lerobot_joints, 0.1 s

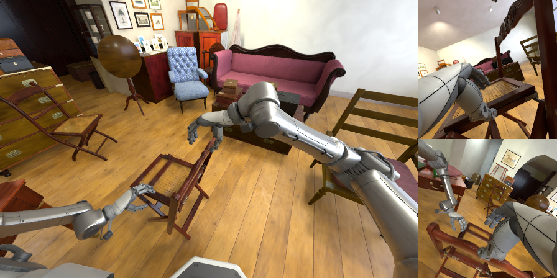R joints 63 35 -44 128 75 -67 25, 480 90 821, -11 26 -96, 26 94 23, 59, tips 12 13 134, 25 89 135, 6 89 135, -12 89 131. L joints 5 78 -61 94 -127 -41 -158, 417 360 470, 46 -49 -74, -74 25 -62, 59, tips 12 -13 133, 25 -88 136, 6 -88 135, -11 -89 132. Torso joints 445. Base. Head 9 41. Camera 137 15 1152, 75 11 -66, 15 -99 0
{"right_j1.pos": 63.2, "right_j2.pos": 34.8, "right_j3.pos": -44.1, "right_j4.pos": 128.2, "right_j5.pos": 75.2, "right_j6.pos": -67.2, "right_j7.pos": 25.4, "right_grip.pos": 57, "right_thumb_x.pos": 12.5, "right_thumb_y.pos": 13.3, "right_thumb_z.pos": 133.8, "right_index_x.pos": 24.8, "right_index_y.pos": 88.6, "right_index_z.pos": 135.2, "right_middle_x.pos": 6.3, "right_middle_y.pos": 88.7, "right_middle_z.pos": 135.4, "right_ring_x.pos": -11.7, "right_ring_y.pos": 89.2, "right_ring_z.pos": 131.1, "left_j1.pos": 4.9, "left_j2.pos": 78.5, "left_j3.pos": -61.2, "left_j4.pos": 94.3, "left_j5.pos": -127.3, "left_j6.pos": -41.0, "left_j7.pos": -157.9, "left_grip.pos": 57, "left_thumb_x.pos": 12.5, "left_thumb_y.pos": -13.1, "left_thumb_z.pos": 133.4, "left_index_x.pos": 24.6, "left_index_y.pos": -88.4, "left_index_z.pos": 135.6, "left_middle_x.pos": 6.3, "left_middle_y.pos": -87.9, "left_middle_z.pos": 135.1, "left_ring_x.pos": -11.1, "left_ring_y.pos": -89.2, "left_ring_z.pos": 131.6, "t1.pos": 444.8, "forward.pos": 0.0, "left.pos": 0.0, "turn_left.pos": 0.0, "pan.pos": 8.7, "tilt.pos": 40.8}

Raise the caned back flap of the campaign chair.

{"right_j1.pos": 65.2, "right_j2.pos": 35.1, "right_j3.pos": -43.0, "right_j4.pos": 127.8, "right_j5.pos": 77.4, "right_j6.pos": -68.0, "right_j7.pos": 25.8, "right_grip.pos": 57, "right_thumb_x.pos": 12.1, "right_thumb_y.pos": 13.2, "right_thumb_z.pos": 133.8, "right_index_x.pos": 24.8, "right_index_y.pos": 88.3, "right_index_z.pos": 135.2, "right_middle_x.pos": 6.5, "right_middle_y.pos": 89.5, "right_middle_z.pos": 135.2, "right_ring_x.pos": -11.6, "right_ring_y.pos": 89.4, "right_ring_z.pos": 131.1, "left_j1.pos": 8.4, "left_j2.pos": 83.4, "left_j3.pos": -62.1, "left_j4.pos": 99.0, "left_j5.pos": -124.1, "left_j6.pos": -30.0, "left_j7.pos": -154.3, "left_grip.pos": 57, "left_thumb_x.pos": 12.4, "left_thumb_y.pos": -13.1, "left_thumb_z.pos": 133.4, "left_index_x.pos": 24.7, "left_index_y.pos": -88.6, "left_index_z.pos": 135.8, "left_middle_x.pos": 6.2, "left_middle_y.pos": -88.6, "left_middle_z.pos": 135.0, "left_ring_x.pos": -11.6, "left_ring_y.pos": -89.9, "left_ring_z.pos": 131.1, "t1.pos": 444.8, "forward.pos": 0.0, "left.pos": 0.1, "turn_left.pos": 0.0, "pan.pos": 8.7, "tilt.pos": 40.8}
